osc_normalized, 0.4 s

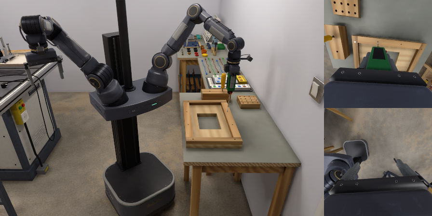R 206 -483 401, 0 0 -100, 0 -100 0, 110. L 441 409 226, 0 0 -100, 82 -57 0, 42. Base. Camera 1305 -619 810, -73 47 -49, 56 83 -2

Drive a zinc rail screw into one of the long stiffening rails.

[0.000, 0.000, 0.000, 0.000, 0.000, 0.000, -1.00, -0.002, 0.002, -0.154, 0.000, 0.000, 0.000, 0.42, 0.000, 0.000, 0.000]
